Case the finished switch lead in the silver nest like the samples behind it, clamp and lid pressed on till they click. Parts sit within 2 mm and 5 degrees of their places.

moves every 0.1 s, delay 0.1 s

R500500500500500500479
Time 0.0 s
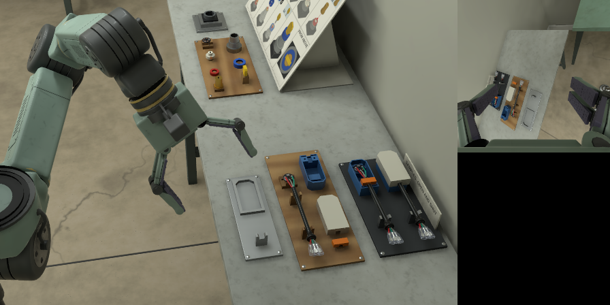C544 R496661399553581477419541457120e423660478

R503503505
R508508513500499500500
R514514523499495501500
R519518531497491502500
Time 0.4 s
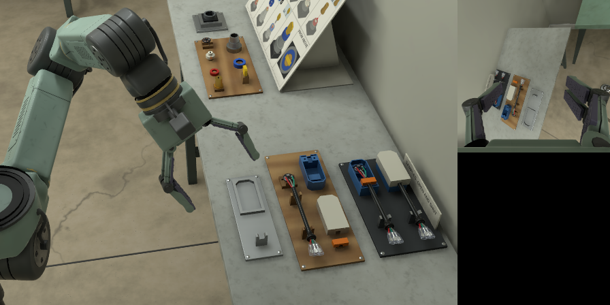C544 R498663403553581477420540456104e422662478

R521519533496487503500
R521519533496484504500
R519517531496483505500
R517516528496482505500
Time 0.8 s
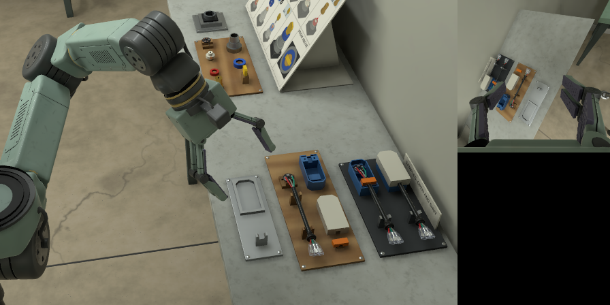C544 R507671417553583483428533439099e419667480

R516515526496481504500
R515514524496482504500
R514513523495482504500
R514513523495482504500
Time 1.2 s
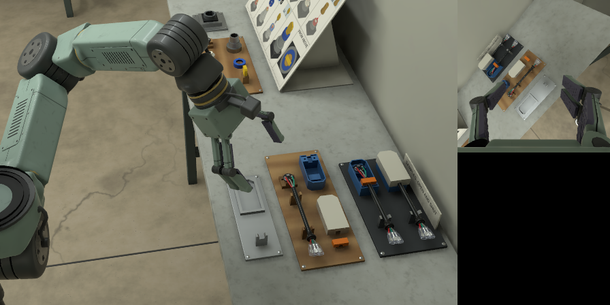C544 R514677428550586491445524420099e417666480

R513513522496483504500
R514513522496482504500
R514513522495482504500
R514513523495482505500
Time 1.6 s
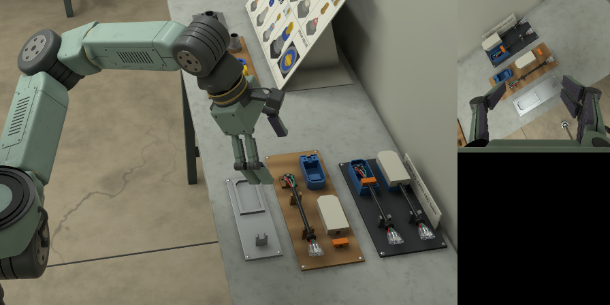C544 R520683437546589497466515407099e418664479

R514514523496483505500
R515515524496483504500
R517517527496483504500
R518519528496483504500
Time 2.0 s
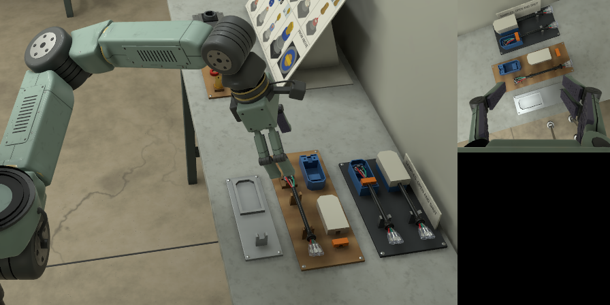C544 R526689447540592502490506401099e422663479

R521523531496483504500
R525527532496486503500
R524528529498491502500
R521526522499495501500
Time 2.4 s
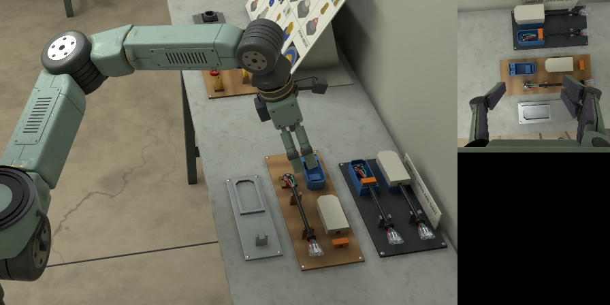C544 R536700460534594504512500401099e429664478

R516520514
R511515509
R506508505
hold
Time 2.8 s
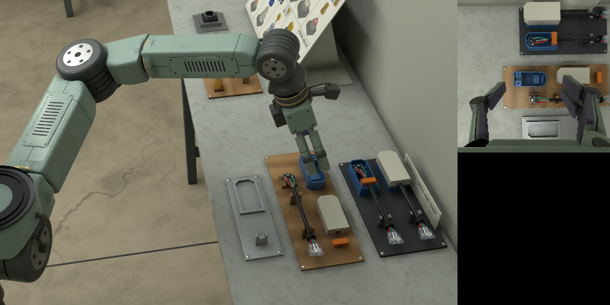C544 R542708466533594504515499401099e434669478

hold
hold
hold
R500507501
R500515503
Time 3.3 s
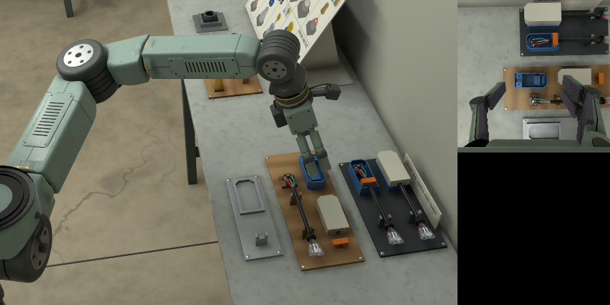C544 R542708466533594505515500401099e435669478

R501522504
R503524504
R504522503
R505519502
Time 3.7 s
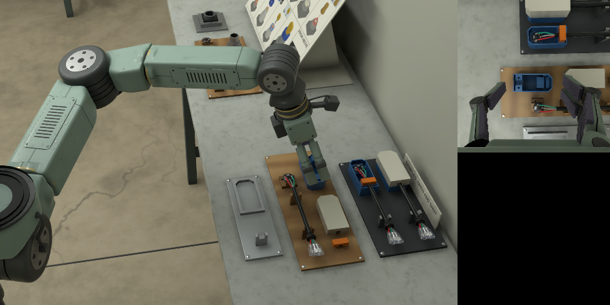C544 R543717468533594505515500401099e434673479

R504513501
R503508500
hold
hold
